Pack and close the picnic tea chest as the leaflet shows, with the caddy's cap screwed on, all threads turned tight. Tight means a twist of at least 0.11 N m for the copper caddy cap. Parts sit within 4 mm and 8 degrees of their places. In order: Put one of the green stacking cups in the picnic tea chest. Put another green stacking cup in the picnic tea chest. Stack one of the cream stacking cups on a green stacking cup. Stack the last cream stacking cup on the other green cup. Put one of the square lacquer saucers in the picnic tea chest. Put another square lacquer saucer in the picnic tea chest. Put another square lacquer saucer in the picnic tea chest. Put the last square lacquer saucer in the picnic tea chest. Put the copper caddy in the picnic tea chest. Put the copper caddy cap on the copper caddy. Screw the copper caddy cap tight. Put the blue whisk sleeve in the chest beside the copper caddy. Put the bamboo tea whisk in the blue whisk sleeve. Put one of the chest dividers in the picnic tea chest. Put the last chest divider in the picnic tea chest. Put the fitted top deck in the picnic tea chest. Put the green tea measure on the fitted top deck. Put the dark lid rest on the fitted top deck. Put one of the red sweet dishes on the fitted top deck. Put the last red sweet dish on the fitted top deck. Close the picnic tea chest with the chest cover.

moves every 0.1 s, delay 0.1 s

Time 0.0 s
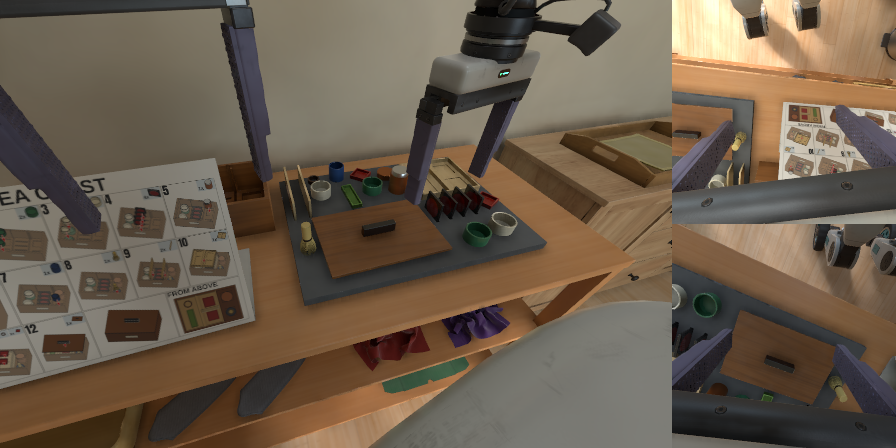C543 R540564334500600500414500450128e605505297 L465540295500600500414500450128e419485238 E470543

hold
R503500494 L500506500
R507500484 L500516500
R511500474 L500527500
R514500467 L500535500
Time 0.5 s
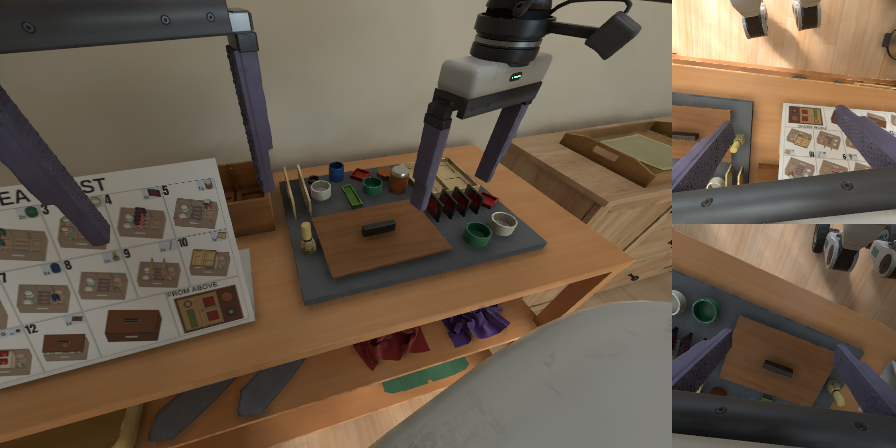C543 R542564330500600500414500450128e607507296 L465545295500600500414500450128e418486238 E470543

R514500465 L500541500e491510505
R514500466 L500546500e493510506
R512500471 L500548500e493512508
R510501478 L500548500e494514510
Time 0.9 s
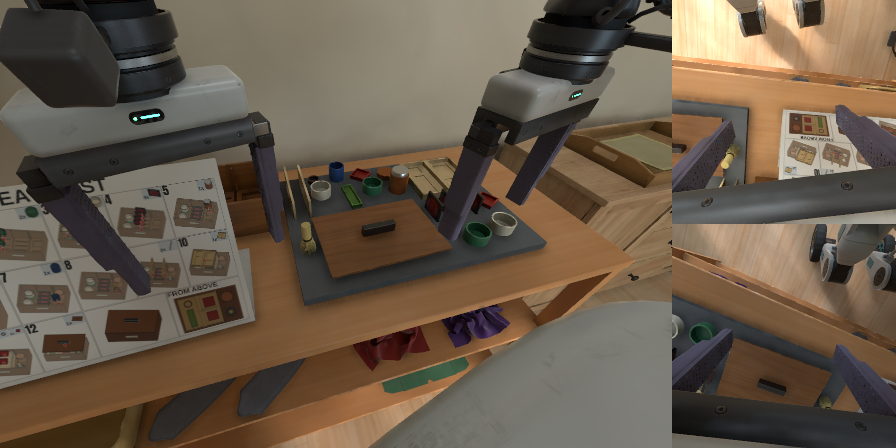C543 R548564315499600501414500450128e616520292 L465564295500600500414500450128e414491241 E470543

R506501486 L500545500e495514510
R503500494 L500540500e497514510
L500533500e498511508
L500525500
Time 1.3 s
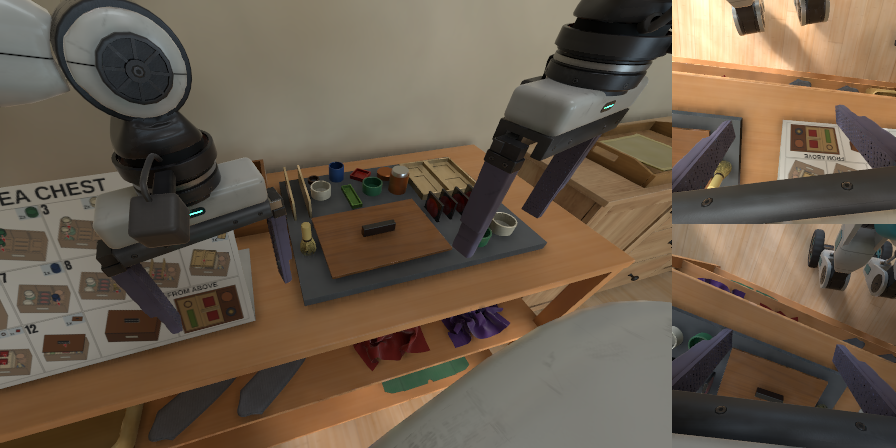C543 R550565310500600500414500450128e617527293 L465583295500600500414500450128e412497245 E470543

L500515500
L500506500
L500501500
hold
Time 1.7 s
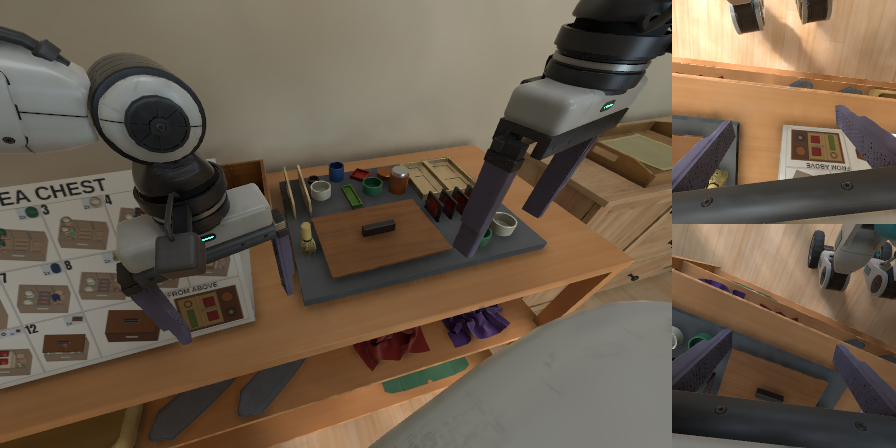C543 R550565310500600500414500450128e617527293 L465589295500600500414500450128e412500247 E470543

hold
R500497500 L500497500
R500490500e500490500 L500490500e500490499
R500482500e500482500 L500481500e500481500
R500478500e500477500 L500477500e500477500
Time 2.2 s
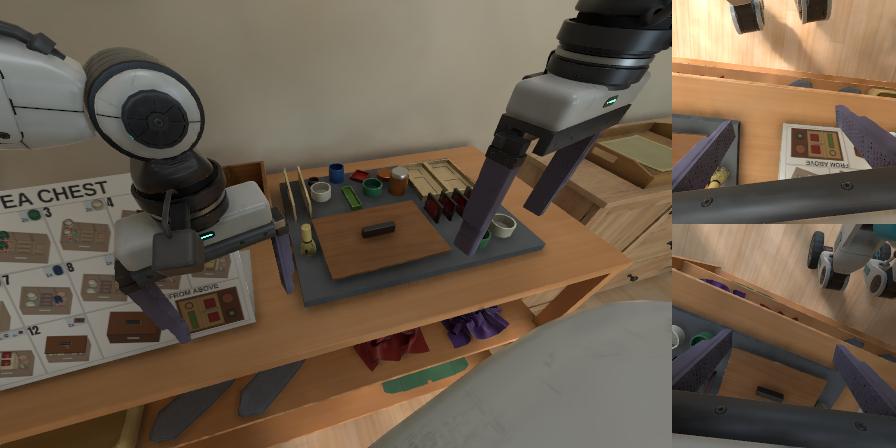C543 R550564310500600500414500450128e617527292 L465588295500600500414500450128e412501247 E470543

R499478500e500478500 L500478500e500478500
R499481500e500481501 L500482500e500480500
R500489500e500489501 L500489500e500486501
hold
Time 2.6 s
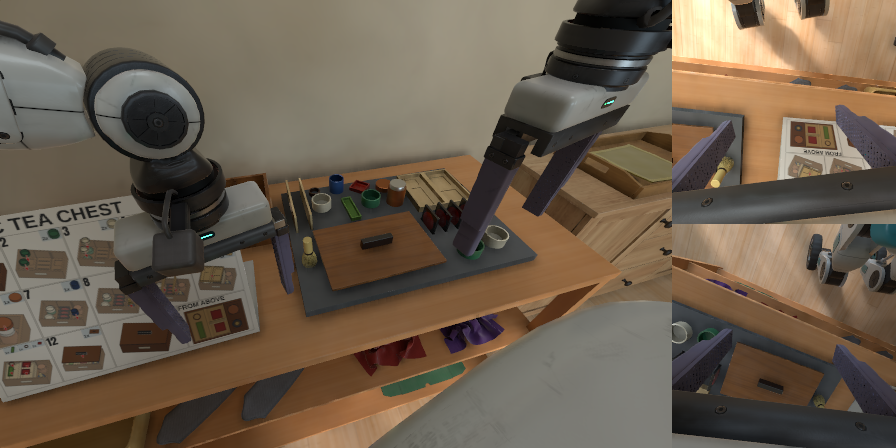C543 R550564310500600500414500450128e617527293 L465588295500600500414500450128e412500247 E470543

hold
hold
hold
hold
B500500498
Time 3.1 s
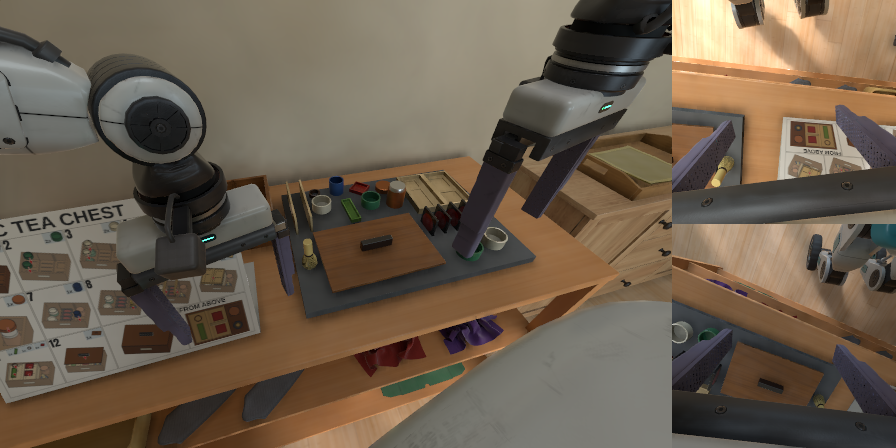C543 R550565310500600500414500450128e617527293 L465589295500600500414500450128e412500247 E470543

B500500493
B500500485
B500500475
R501500500 B500500466
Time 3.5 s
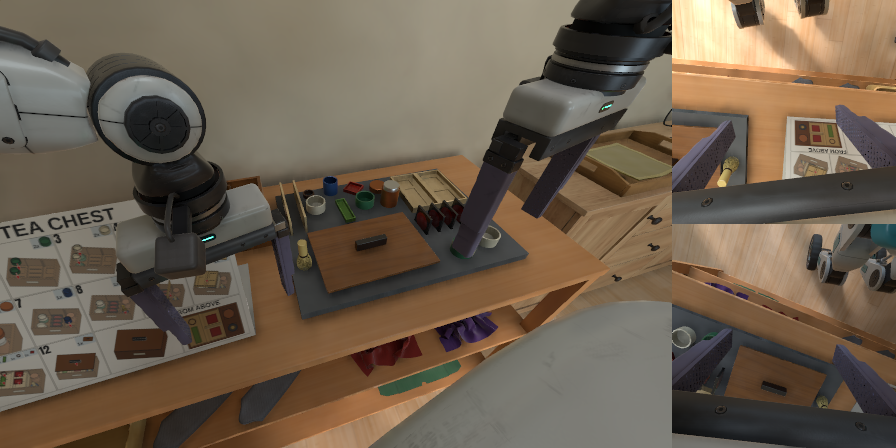C543 R550565310500600500414500450128e617527294 L465589295500600500414500450128e411500246 E470543

B500500459
B500500451
B500500444
R501500499 L501500501 B500500438
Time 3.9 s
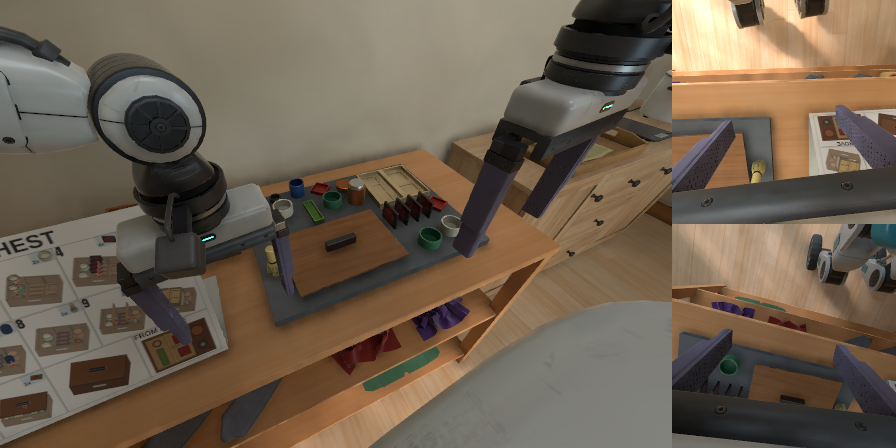C543 R551565310500600500414500450128e616527295 L465589295500600500414500450128e411500245 E470543

B500500433
B500500429
B500500425
B500500422
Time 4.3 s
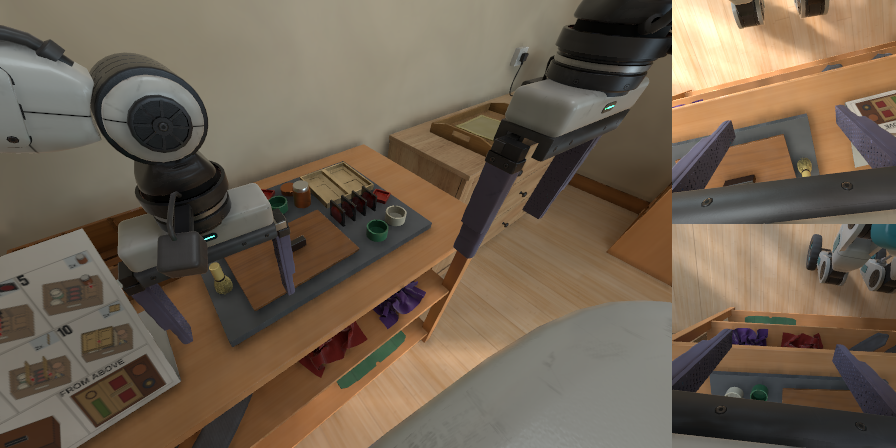C543 R551565310500600500414500450128e615528296 L465589295500600500414500450128e411500244 E470543

B500500420
B500500420
B500500420
B500500421
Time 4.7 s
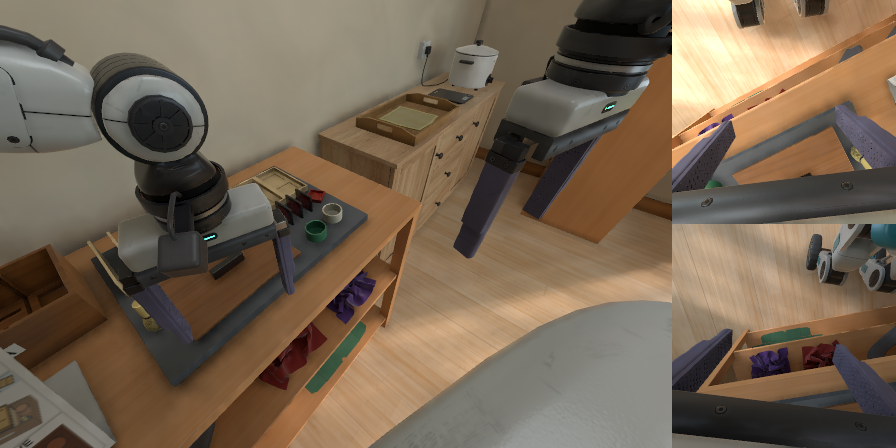C543 R551565310500600500414500450128e615528296 L465589295500600500414500450128e411500244 E470543

B500500423
B500500427
B500500431
B500500435
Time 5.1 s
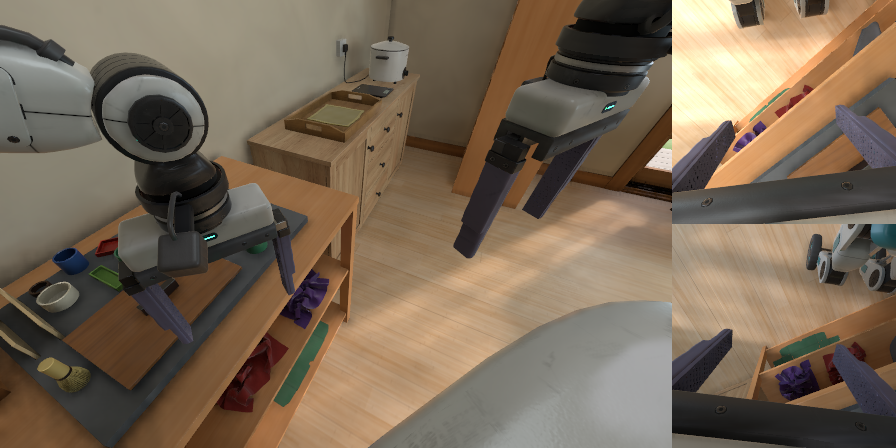C543 R551565310500600500414500450128e615528296 L465589295500600500414500450128e411500245 E470543

B500500441
B500500448
B500500455
B500500462
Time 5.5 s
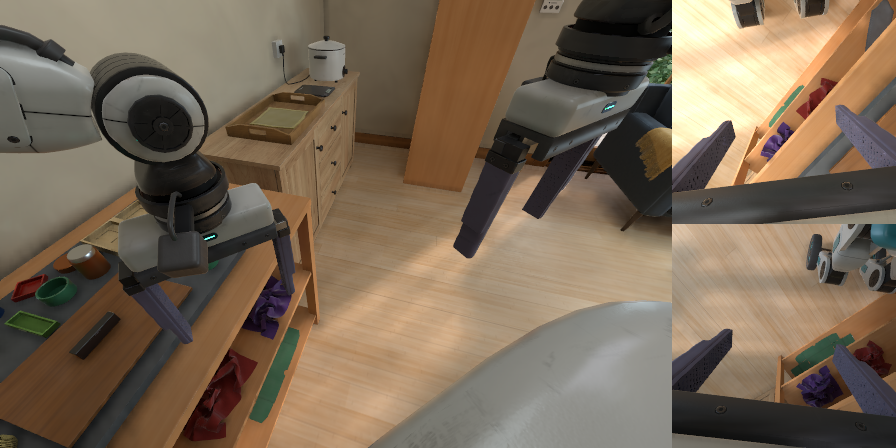C543 R551565310500600500414500450128e616528295 L465589295500600500414500450128e411500246 E470543

B500500470
L499500499 B500500479
R499500500 B500500488
R498499501 B502500498
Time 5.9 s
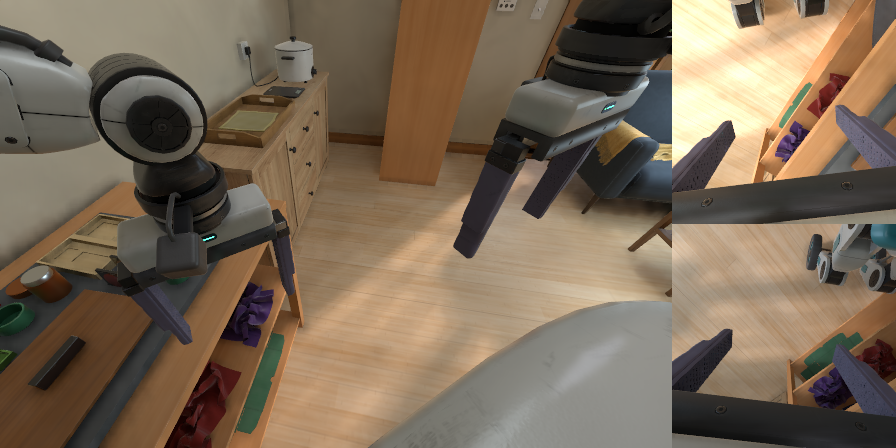C543 R551565310500600500414500450128e617528293 L465589295500600500414500450128e411500247 E470543

B512500513
B528501530
L497501502 B541502542
B544502545
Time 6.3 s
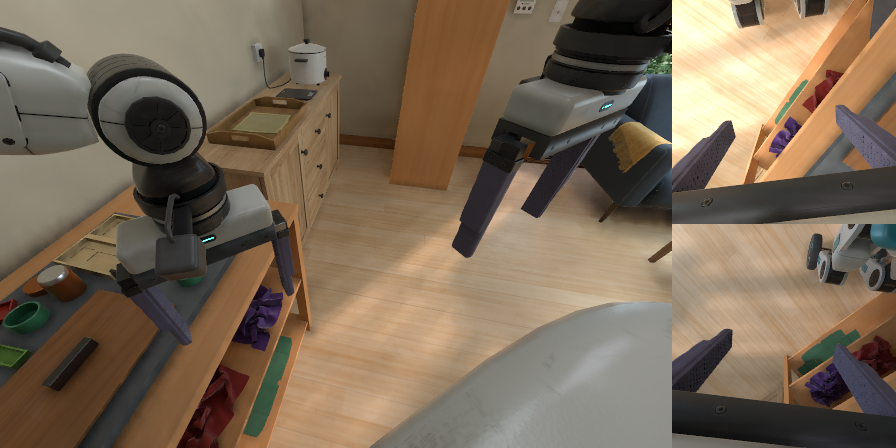C542 R550565310499600500414500450128e619527289 L465588295499600500414500450128e413500247 E470543

B537501538
B523500524
hold
R502500498 L503499499
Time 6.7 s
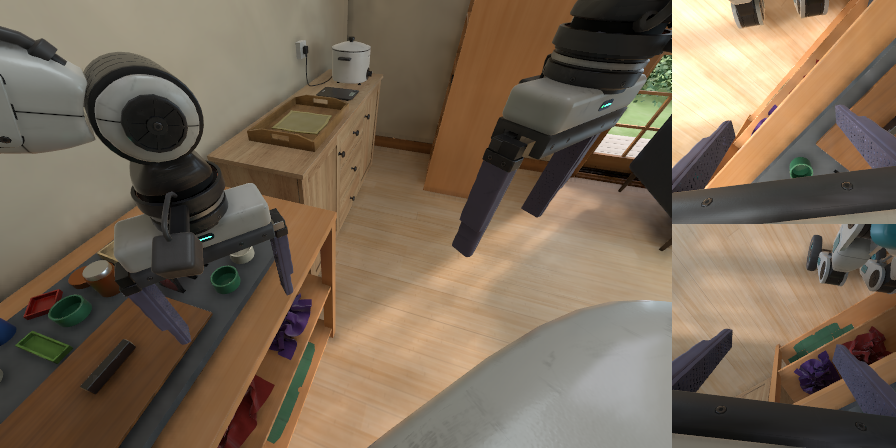C543 R550565310500600500414500450128e618526291 L465589295500600500414500450128e412500246 E470543

hold
L500500500
hold
hold
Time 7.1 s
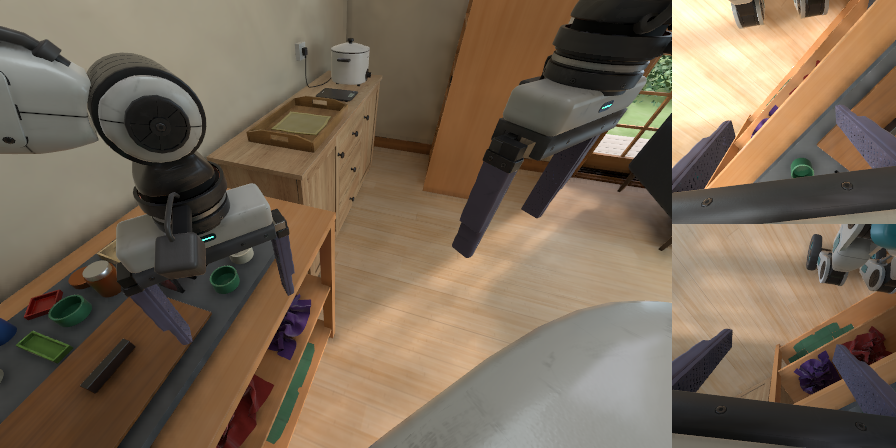C543 R550565310500600500414500450128e617527293 L465589295500600500414500450128e412500247 E470543

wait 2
R500500500
hold
R500500500 E505500
E523500
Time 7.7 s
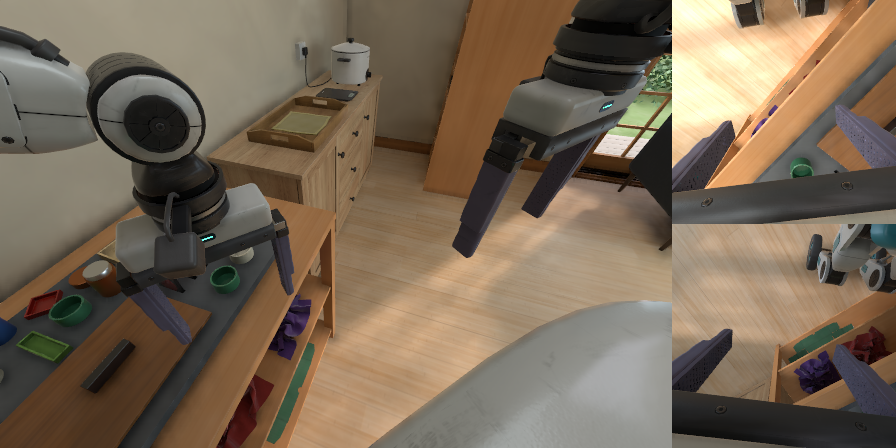C543 R550565310500600500414500450128e617527293 L465589295500600500414500450128e412500247 E470543

E552501
E584501
E613502
E636502
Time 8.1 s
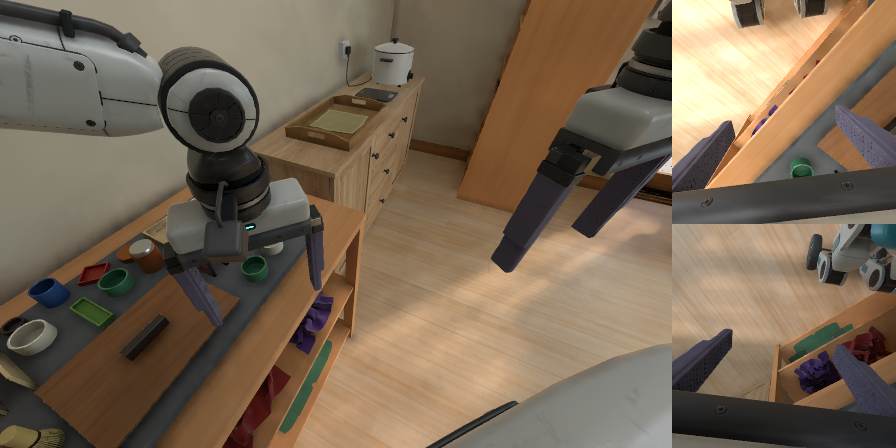C543 R565565299500600500406500466128e627527270 L478589300500600500406500466128e417500262 E480543

E650502
E654502
E648502
E632502
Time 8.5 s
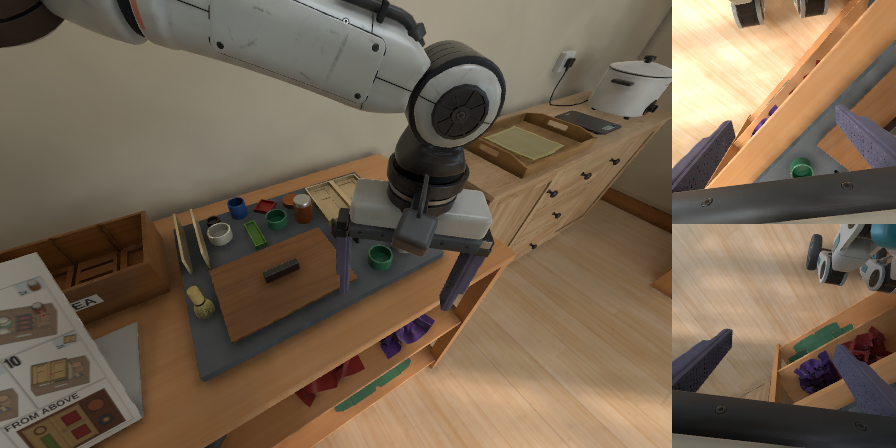C543 R594564247500600500404500527128e628526186 L524588298500600500404500527128e452500303 E516544

E608502
E576501
E543500
hold
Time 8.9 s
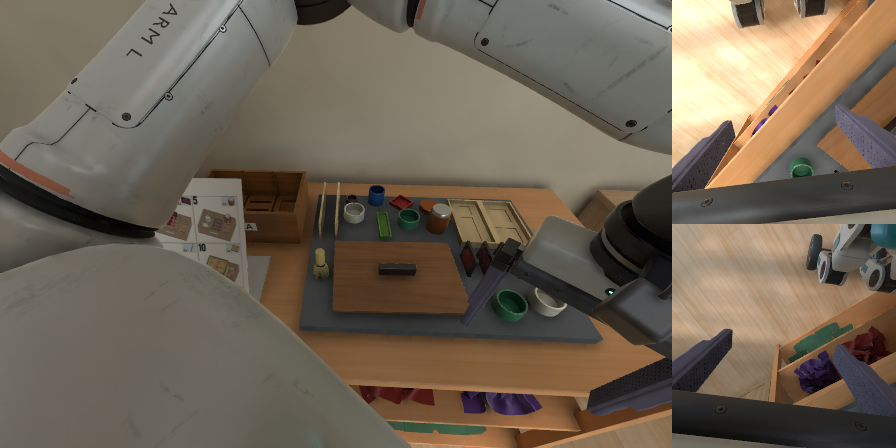C544 R591564197500600500430500571128e591526128 L555588276500600500430500571128e495499315 E545544

hold
hold
hold
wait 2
L500507509500501500460
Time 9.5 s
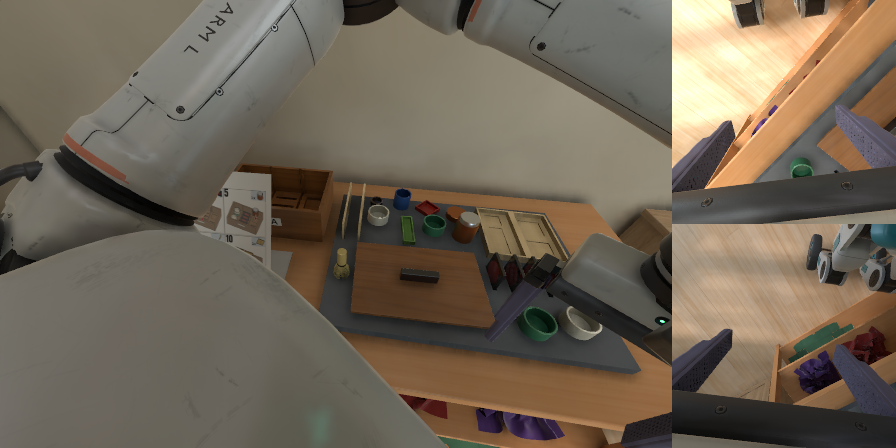C544 R589564191500600500435500576128e584526122 L558588272500600500435500576128e501499315 E549544

L501515520500502500460
L502522530500503500460
L502525538500504500460
L502525544500504500460
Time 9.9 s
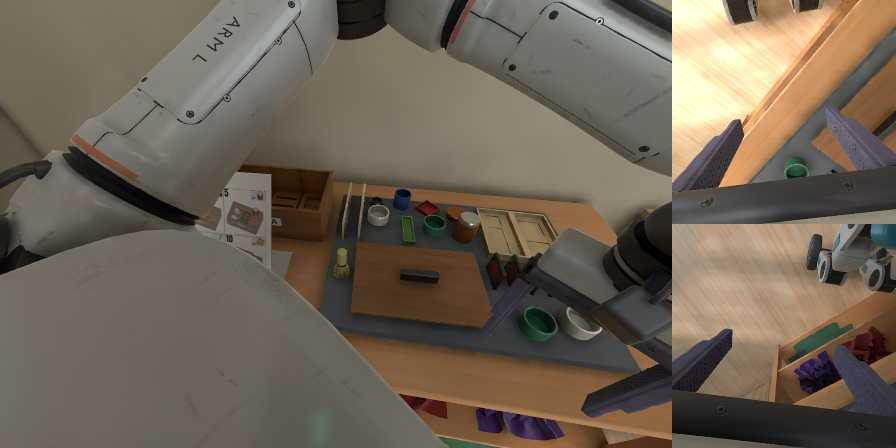C544 R589564191500600500435500576128e584526122 L559594280500600500437500577095e500503320 E549544

L502524548500505500460e489517519
L503521551500505500466e488515517
L503516553501505499500
L503511554501505499500
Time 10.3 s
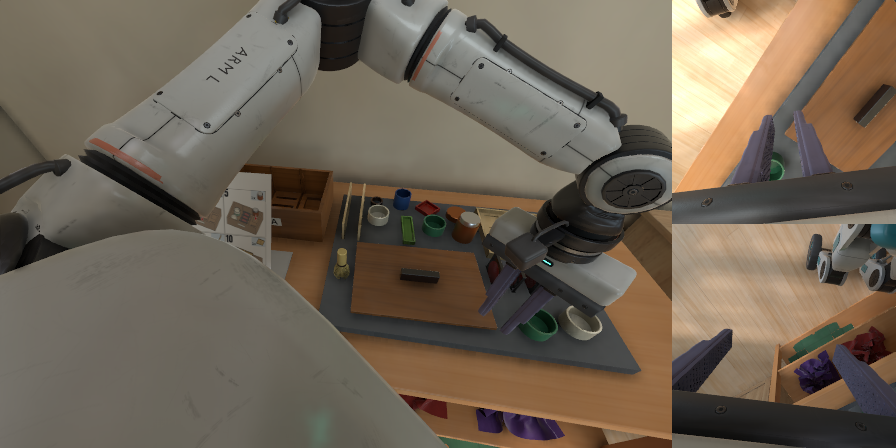C544 R589564191500600500435500576128e584526122 L560604300499600499443500582021e495511329 E549544

L503507554501505500500
L503503555501506500500
L503501555500506500500e493510507
L502500554500506500500
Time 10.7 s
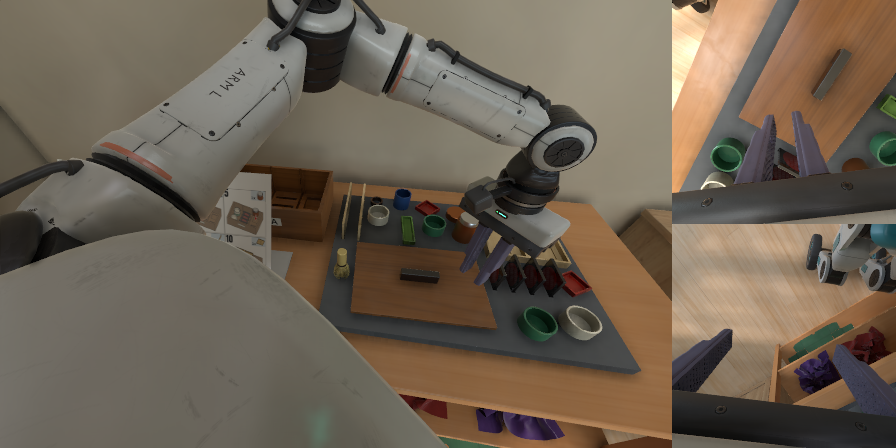C544 R589564191500600500435500576128e584526122 L561608325500600500450500586021e490519335 E549544

L503500554501506500500
L503502555501505500500
L503503554501505500500
L503507550501505500500
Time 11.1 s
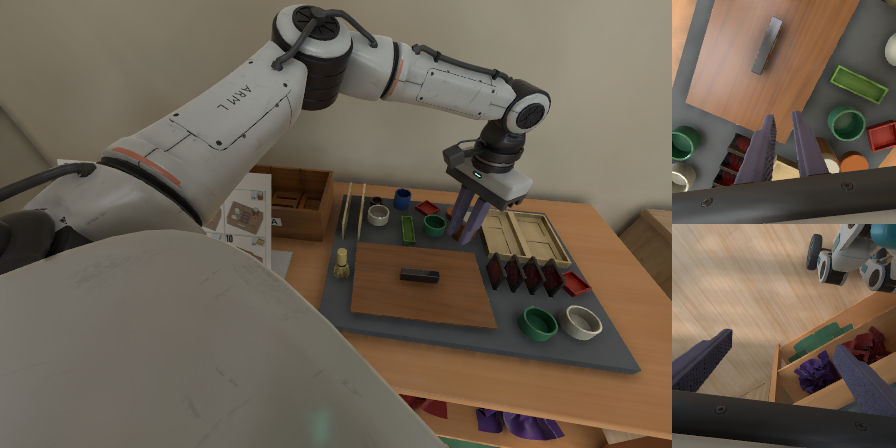C544 R589564191500600500435500576128e584526122 L562608349500600499457501590021e490525336 E549544

L503511544501505499500
L503516528
L502518512501502500500
L501512503
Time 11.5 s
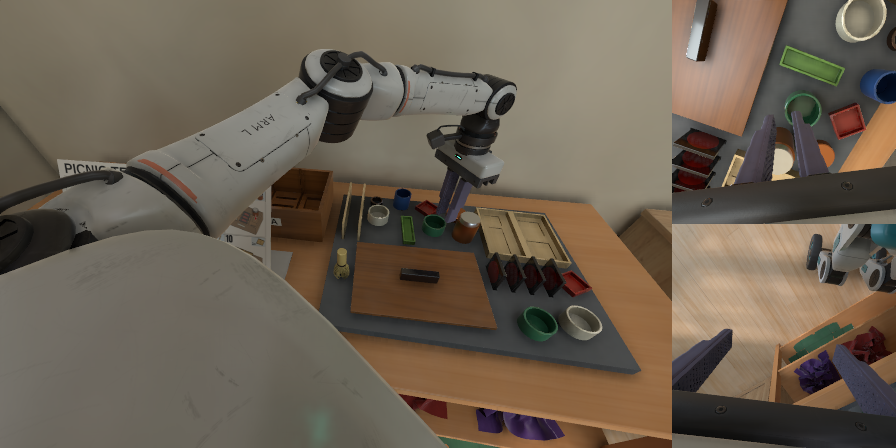C544 R589564191500600500435500576128e584526122 L563613367500600499463501593021e497534334 E549544

L501504501
hold
hold
hold
hold
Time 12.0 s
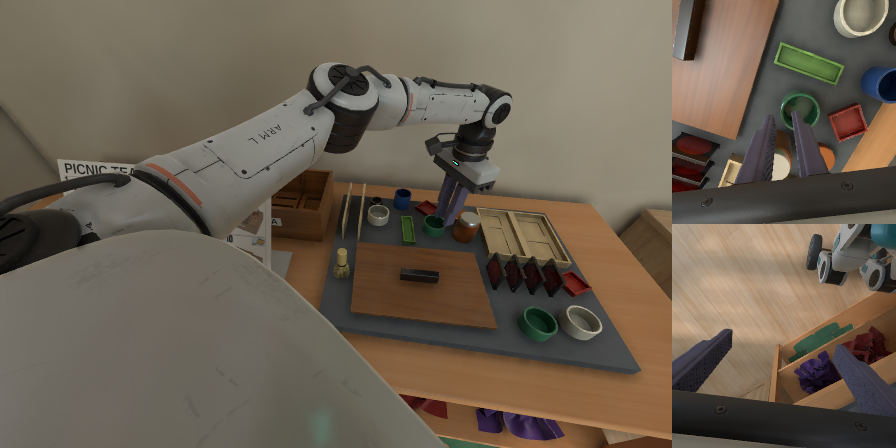C544 R589564191500600500435500576128e584526122 L564616368500600500464500593021e498537334 E549544

L501513500501499499500e500501500
L501525499
L501527499500500500500
L501521500
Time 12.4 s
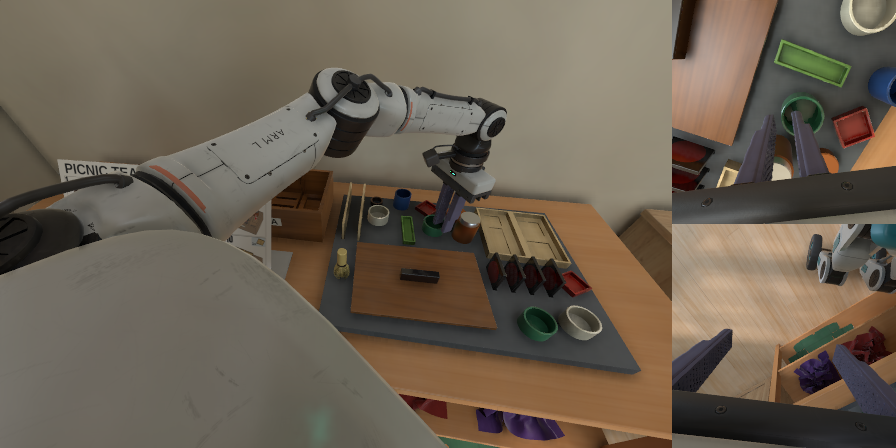C544 R589564191500600500435500576128e584526122 L564623368500600500463500593021e498538333 E549544

L500512500
hold
hold
L500500500500500500479
hold
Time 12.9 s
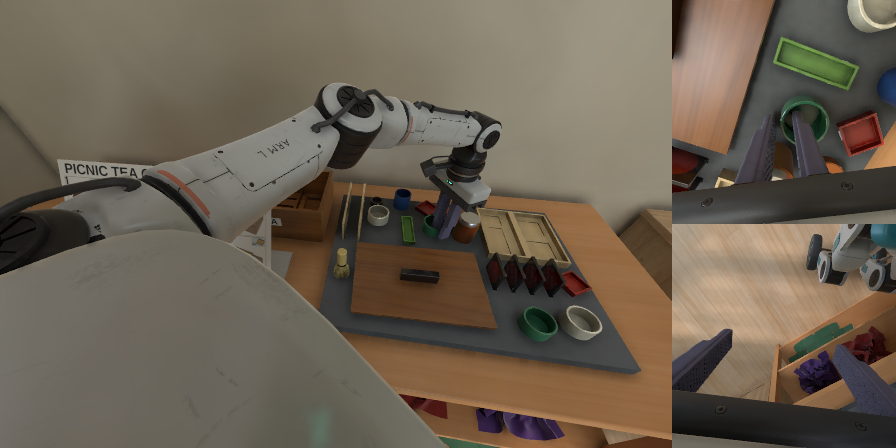C544 R589564191500600500435500576128e584526122 L564627368500600500463500593021e499542333 E549544

hold
hold
hold
hold
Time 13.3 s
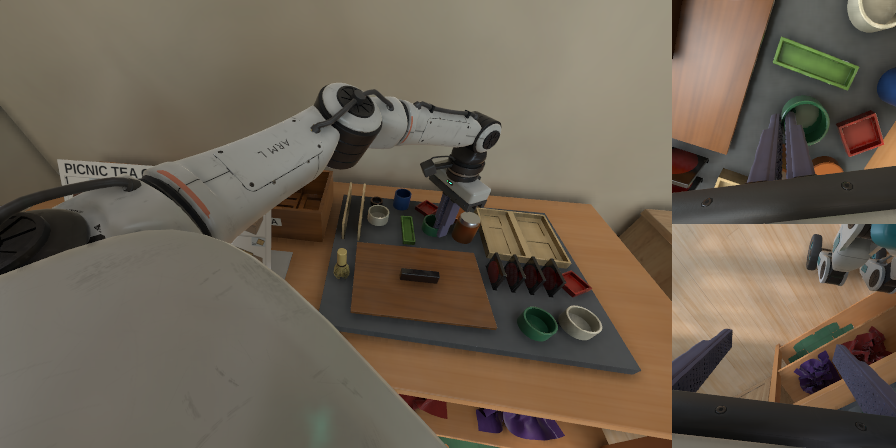C544 R589564191500600500435500576128e584526122 L564627368500600500463500593006e499542333 E549544

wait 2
L500489500
L500477500
L500465500
L498459500
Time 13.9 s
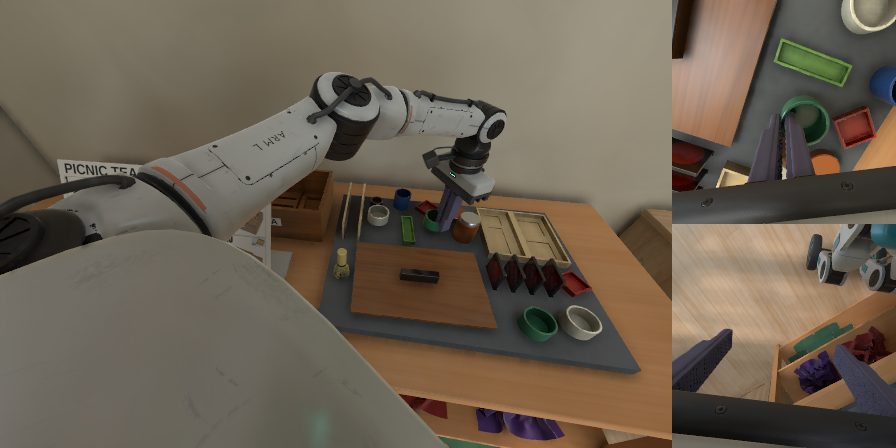C544 R589564191500600500435500576128e584526122 L564621368500600501463500593006e498539333 E549544

L488457503e484473507
L476461507500499500500e473471512
L462472511e459475516
L452484514499499500500
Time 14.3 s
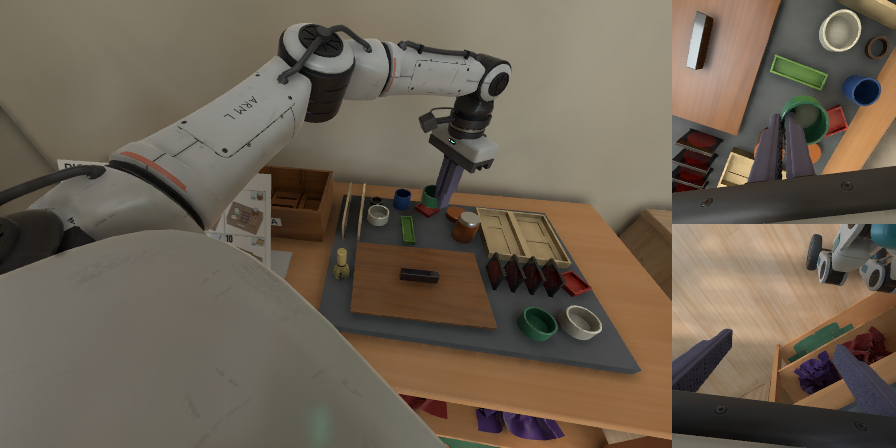C544 R589564191500600500435500576128e584526122 L557603370501600501462499593006e491528337 E549544

L448493515499498501500
L448497515
L448499515500499501500e453497508
L447499516500498500500e454497505
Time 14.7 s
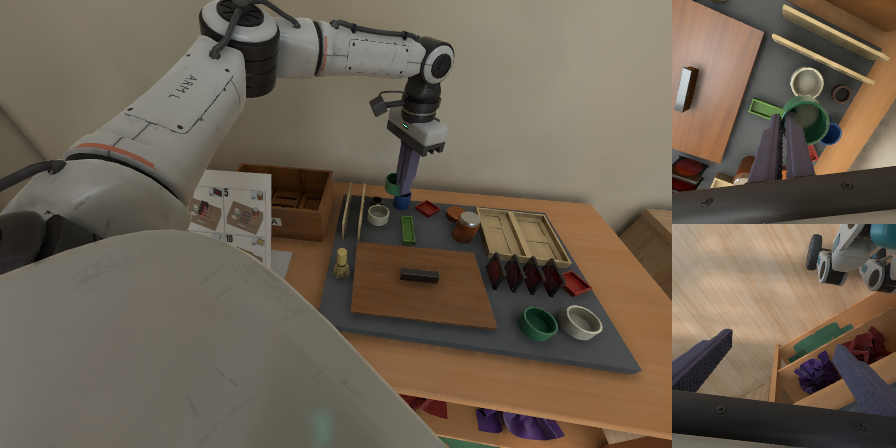C544 R589564191500600500435500576128e584526122 L534600377501600501461500592006e469523344 E549544

L447500515e455499502
L448501515499499501500e458508501
L448500515499498501500e458513499
L448500516
